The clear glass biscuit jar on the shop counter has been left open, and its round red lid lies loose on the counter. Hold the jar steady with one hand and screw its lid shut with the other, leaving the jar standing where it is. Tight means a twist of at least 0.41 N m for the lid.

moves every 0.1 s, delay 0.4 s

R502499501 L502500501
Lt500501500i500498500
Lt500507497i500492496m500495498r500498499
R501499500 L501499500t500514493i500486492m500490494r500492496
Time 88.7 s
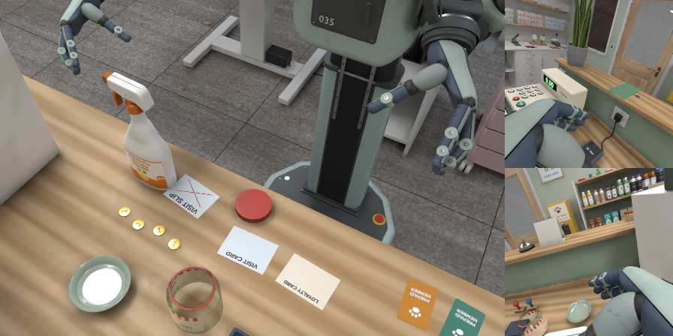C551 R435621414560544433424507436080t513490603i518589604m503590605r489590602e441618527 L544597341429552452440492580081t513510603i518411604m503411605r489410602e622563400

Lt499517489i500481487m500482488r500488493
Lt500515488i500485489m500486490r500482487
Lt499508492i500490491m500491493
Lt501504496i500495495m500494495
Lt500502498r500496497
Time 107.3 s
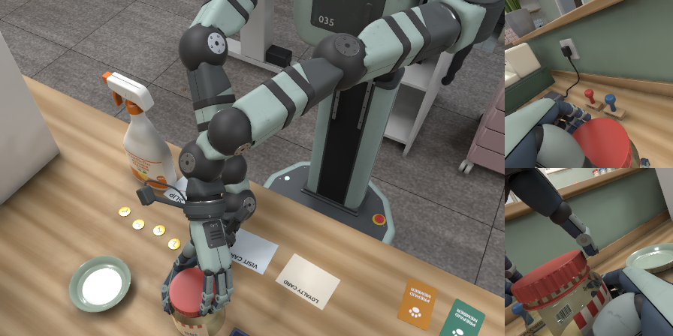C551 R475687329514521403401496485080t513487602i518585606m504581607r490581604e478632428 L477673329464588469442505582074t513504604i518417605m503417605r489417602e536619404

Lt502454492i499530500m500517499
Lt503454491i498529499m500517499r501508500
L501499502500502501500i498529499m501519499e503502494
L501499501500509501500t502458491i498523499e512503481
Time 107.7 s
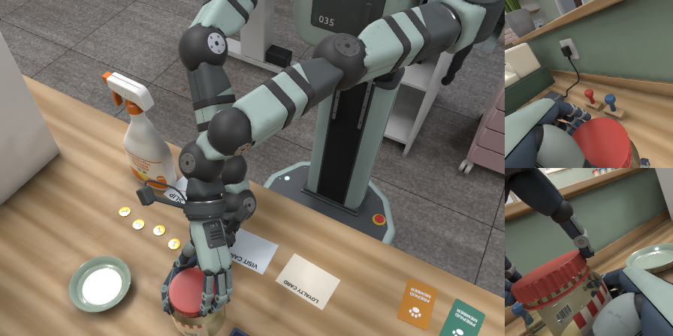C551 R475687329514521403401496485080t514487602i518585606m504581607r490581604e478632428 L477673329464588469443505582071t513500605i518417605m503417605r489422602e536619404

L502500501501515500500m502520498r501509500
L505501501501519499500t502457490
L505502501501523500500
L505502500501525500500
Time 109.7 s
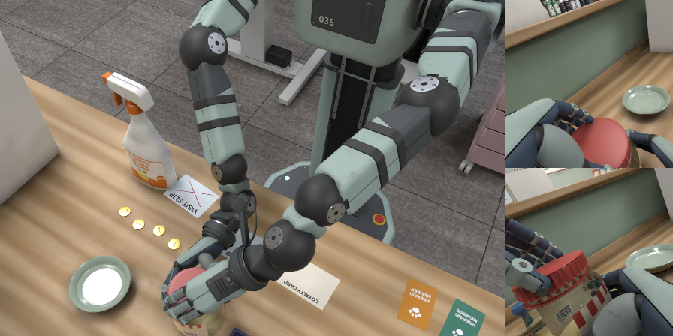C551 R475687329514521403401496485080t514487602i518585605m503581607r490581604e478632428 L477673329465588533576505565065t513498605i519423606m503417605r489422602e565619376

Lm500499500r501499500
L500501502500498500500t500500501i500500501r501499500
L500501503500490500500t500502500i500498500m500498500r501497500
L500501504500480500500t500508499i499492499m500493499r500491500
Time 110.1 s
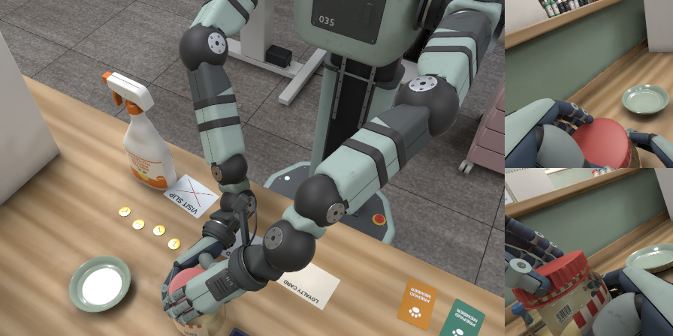C551 R475687329514521403401496485080t514487602i518585605m503581607r490581604e478632428 L477673329466588533577505564069t513500605i519421605m502415605r489421602e564619376

L501501504500471499500t500512497i498485496m501489497r500485498e517502491
Re501502500 L501501502500464499500t500512496i497482494m501487495r501484496e507503497
L500500501500460499500i496483493m501493496r501492497
L498498503499460500500i499495498m500499499r500499499
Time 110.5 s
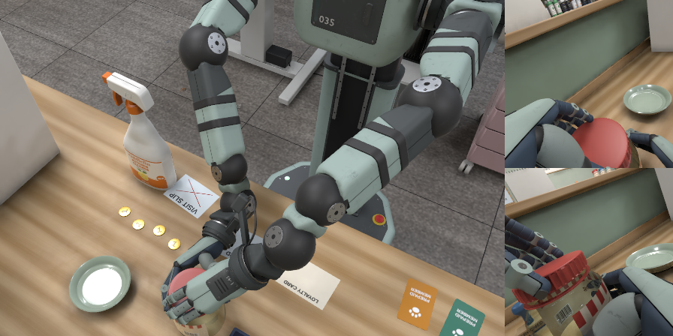C551 R475687329514521403401496485080t514487602i518585606m503582607r490581604e478632428 L477673329463588530570505571072t513501605i520420606m502413605r489418602e569617374

L498497503499460500500t499502499i500502501m500504501
L499498502499462500500i501505502m500504502
L499499502500467500500i501504501
L499499502500472500500
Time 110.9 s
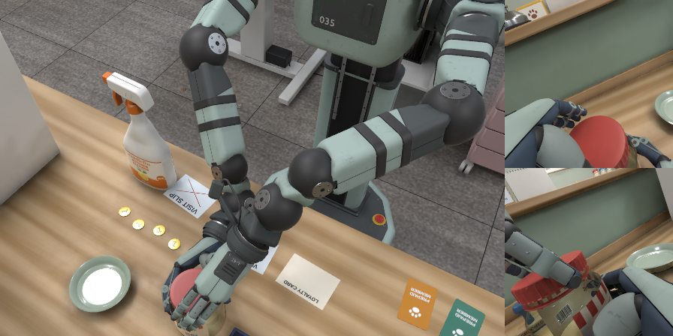C551 R475687329514521403401496485080t513487602i519585606m504582607r490581604e477632428 L477673329454588509526504597081t513513602i517401600m503401601r490403599e568617374

L498498502499474501500e455509542
L498497502499476501500e459509547
Rt498533503 L500500502500479500500e466505544
L505503502501484499500
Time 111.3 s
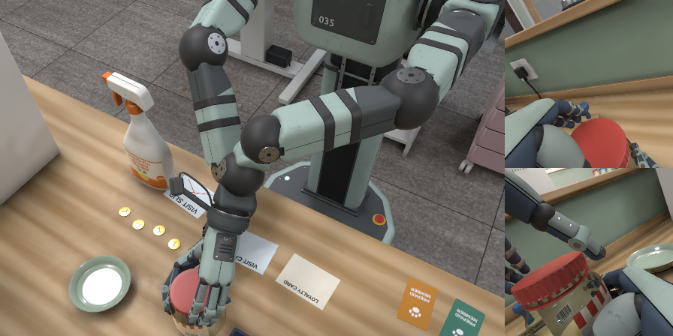C551 R475687329514521403401496485080t513487602i519585606m504582607r490581604e478632428 L476673329456588484475505597081t512515601i518406602m503405603r489405599e551618386

L508504502501491499500
hold
L503499500499499500500
hold
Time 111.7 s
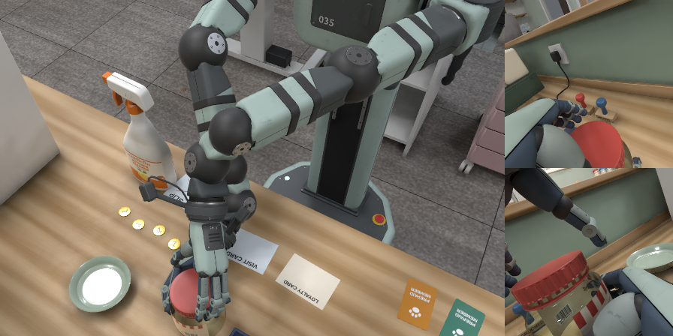C551 R475687329514521403401496485080t513487602i519585606m504582607r490581604e478632428 L475673329462588471446505584081t512514601i518406601m503405603r489405599e537620402

Rt499533503 L502499501
hold
Lt500497502i500502502m500504502r500504502
Lt500494503i500505503m500507503r500507503
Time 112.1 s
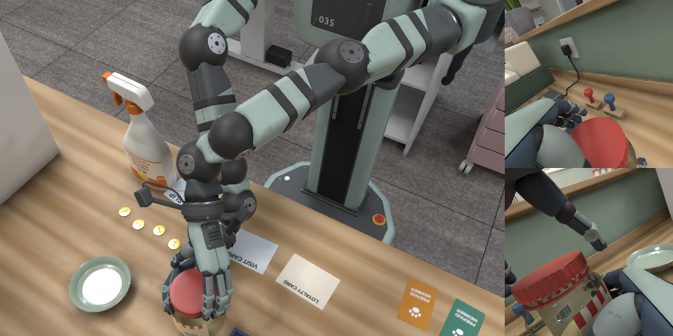C551 R475687329514521403401496485080t513487602i519585606m504582607r490581604e478632428 L476673329465588469441505581081t512514601i518406601m503405603r489405599e537621402

Lt500491503i500509504m500510502r500510502
Lt500489502i500511503m500511501r500511501
Lt500490501i500511501m500510500r500507500
Lt500494500i500505500m500500501r500505500
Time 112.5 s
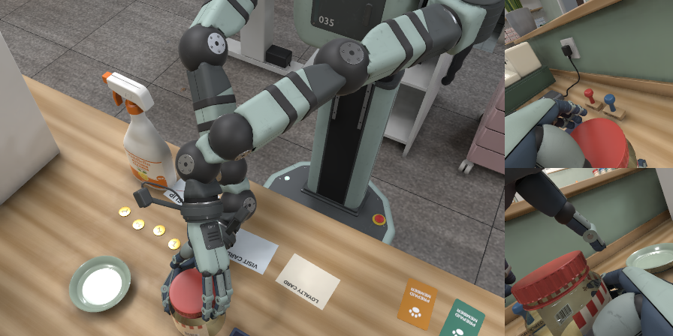C551 R475687329514521403401496485080t514487602i519585606m504582607r490581604e478632428 L476673329465588469441505581081t512513602i518407603m503408604r489408601e537621402

Lt500499500i500498500m500498500r500504500
Lt501483501i499508502m500506500r500504500
Lt502465498i499521502m500513500
Lt503451490i499529500m500517499r500508501
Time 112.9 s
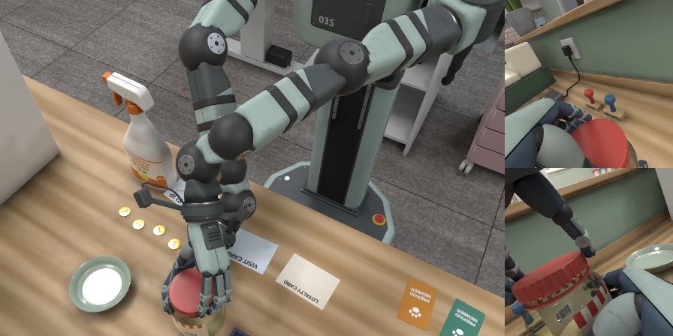C551 R475687329514521403401496485080t514487602i518585606m504582607r490581604e477632428 L476673328465588469441505581072t512502604i518418605m503417605r489418602e537621402

L501498501500505501500r501509501e504501494
L501498501500514501500m501517499e516502476
L503500501500520500500i498527499m501518499
L506502501501523499500i498521499m502521498
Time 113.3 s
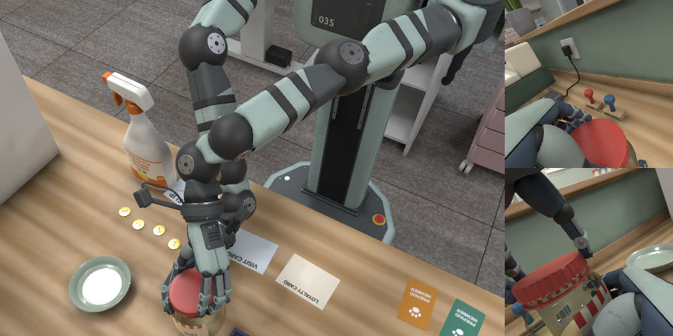C551 R475687329514521403401496485080t514487602i518585606m504582607r490581604e477632428 L476673328465588469441505581068t513499605i518419606m503417605r489420602e537620402

L506502501501525499500
L504502501501529499500
L502502501501534499500t499455489
L502502500501538500500t498456489
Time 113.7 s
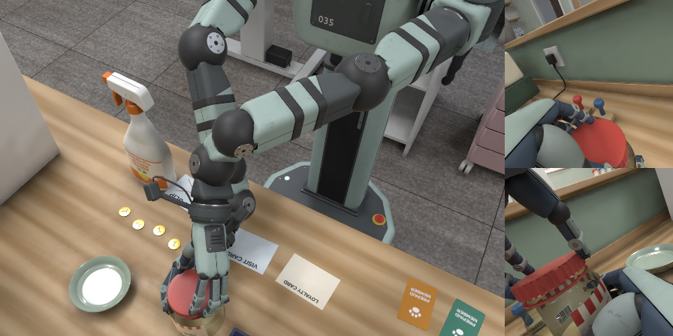C551 R475687329514521403401496485080t515487602i519585606m503581607r490581604e477632428 L476673329457588480468506594064t515496605i519423607m502416605r488420602e548621388

L501502500501540500500
L501502500501541499500t497457490
L500502500501541499500
L499503500500538499500
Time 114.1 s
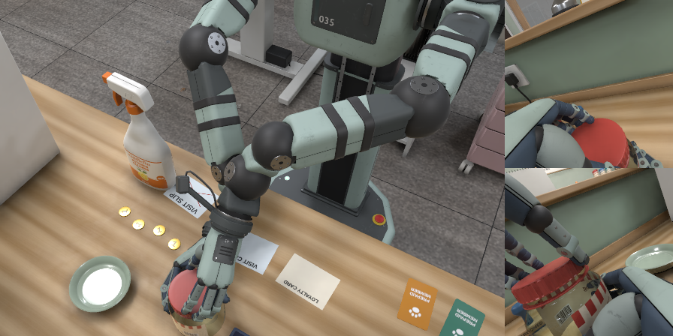C551 R475687329514521403401496485080t515487602i518585606m503582607r490581604e478632428 L476673329453588499509506599064t516496605i519423607m502416605r488420602e566619375

L499503500500532499500
L500503501500524499500
L500502501t497458490i497520499m503520498r503509500
L500502502500504499500
